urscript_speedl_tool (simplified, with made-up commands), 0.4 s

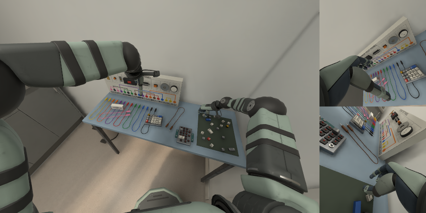R 313 622 491, 1 100 -2, -77 2 64, 14, tips 13 20 105, 13 58 105, 5 36 62, -9 34 56. L -94 323 428, 0 100 0, 13 0 -99, 81, tips 13 10 103, 18 -89 104, 3 -89 105, -11 -90 102. Base. Camera 683, 0 73 68, 100 0 0

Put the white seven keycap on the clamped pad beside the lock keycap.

right: speedl(in_tool([-0.119, -0.015, 0.020, -0.07, 0.02, 1.02]), a=5)
right: rq_move(208)
right: set_thumb([0.000, 0.000, 0.000])
right: set_index([0.000, 0.000, 0.000])
right: set_middle([0.000, 0.000, 0.000])
right: set_ring([0.000, 0.000, 0.000])
left: speedl(in_tool([0.000, 0.000, 0.000, 0.00, 0.00, 0.00]), a=5)
left: rq_move(0)
left: set_thumb([0.000, 0.000, 0.000])
left: set_index([0.000, 0.000, 0.000])
left: set_middle([0.000, 0.000, 0.000])
left: set_ring([0.000, 0.000, 0.000])
set_base([0.000, 0.000, 0.000])
